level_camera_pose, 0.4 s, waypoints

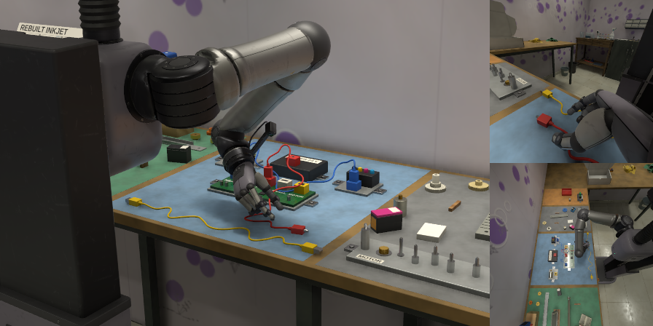R 40 573 1392, 66 71 -25, -36 0 -93, 23, tips 13 15 104, 13 64 105, 5 37 63, -8 34 56. Base. Camera 611, -1 32 95, 100 3 0
R510643598566571475464500407023t500500500i500500500m500500500r500500500 B500500500

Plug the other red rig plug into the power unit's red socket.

R514645596565571473462500407017t500504500i500496500m501500500r500500499
